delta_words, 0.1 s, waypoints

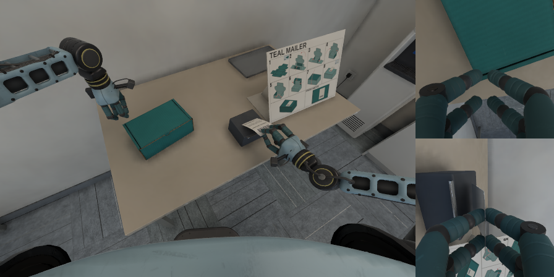R 216 478 342, -45 23 86, -10 -97 21, 0, tips 18 -5 130, 19 6 131, -19 6 130, -19 -6 130. L -315 454 401, 0 100 0, 28 0 -96, 5, tips 18 11 131, 19 -10 131, -19 -11 131, -19 11 131. Base. Head -3 57. Camera 609, 0 84 54, 100 0 0

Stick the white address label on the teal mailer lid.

R left 10 up 20 tipaway 0t500509496i500485492m500485492r500513493 L right 0 open 1t500500500i500499500m500500500r500500500 B500500500 E497500
